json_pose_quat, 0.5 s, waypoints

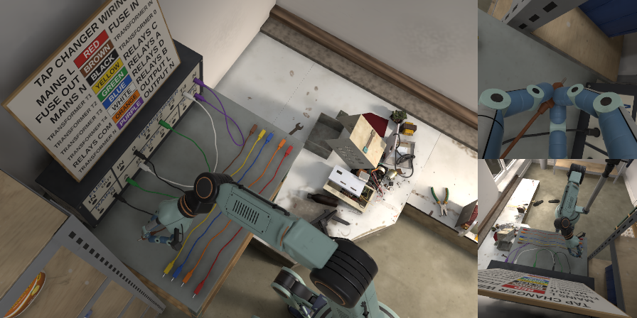R 572 104 92, 40 60 -69, 91 -17 38, 4, tips 0 -13 145, 3 2 142, -11 7 146. Base. Camera 298 244 1246, 16 -36 -92, -84 -54 7
{"arm": {"position": [0.572, 0.104, 0.092], "rotation": [0.083, -0.662, -0.638, -0.384], "gripper": 0.004, "thumb": [0.000, -0.013, 0.145], "index": [0.003, 0.002, 0.142], "middle": [-0.011, 0.007, 0.146]}, "base": [0.000, 0.000, 0.000]}

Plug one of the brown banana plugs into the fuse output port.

{"arm": {"position": [0.600, 0.088, 0.118], "rotation": [0.012, -0.762, -0.506, -0.404], "gripper": 0.000, "thumb": [-0.001, -0.002, 0.140], "index": [0.004, 0.002, 0.143], "middle": [-0.001, -0.007, 0.138]}}
